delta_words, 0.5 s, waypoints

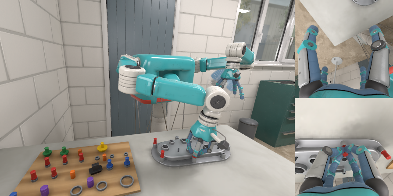R 190 324 440, -12 99 9, -85 -15 50, 8, tips 0 -7 122, 10 0 122, 0 15 125, -10 0 122. L 417 161 705, 0 100 0, -86 0 -50, 126, tips 0 73 123, 73 0 123, 0 -73 123, -73 0 123. Base. Camera 1253, 1 27 96, 100 -4 0

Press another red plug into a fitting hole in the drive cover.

R left 2 up 2 away 1 open 23t500485501i513500500m500507499r488500500 L right 0 tipaway 0 B500500500
